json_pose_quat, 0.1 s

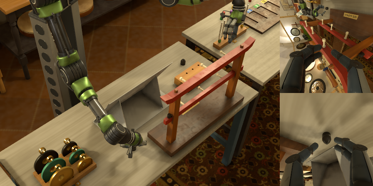R 537 -278 57, -21 37 -90, -86 -51 0, 42, tips 0 -30 145, 12 28 146, -12 29 147. L 713 300 396, 12 -85 -51, 21 52 -83, 24, tips 0 21 145, 12 -20 146, -12 -20 146. Base. Camera 1161 -1202 1587, -37 58 -72, 84 54 1
{"right": {"position": [0.537, -0.278, 0.057], "rotation": [0.109, -0.849, 0.482, 0.189], "gripper": 0.042, "thumb": [0.000, -0.030, 0.145], "index": [0.012, 0.028, 0.146], "middle": [-0.012, 0.029, 0.147]}, "left": {"position": [0.713, 0.300, 0.396], "rotation": [0.107, 0.062, 0.866, -0.485], "gripper": 0.024, "thumb": [0.000, 0.021, 0.145], "index": [0.012, -0.020, 0.146], "middle": [-0.012, -0.020, 0.146]}, "base": [0.000, 0.000, 0.000]}

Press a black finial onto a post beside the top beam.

{"right": {"position": [0.533, -0.270, 0.039], "rotation": [0.106, -0.848, 0.483, 0.189], "thumb": [0.000, -0.030, 0.146]}, "left": {"index": [0.012, -0.021, 0.147]}}
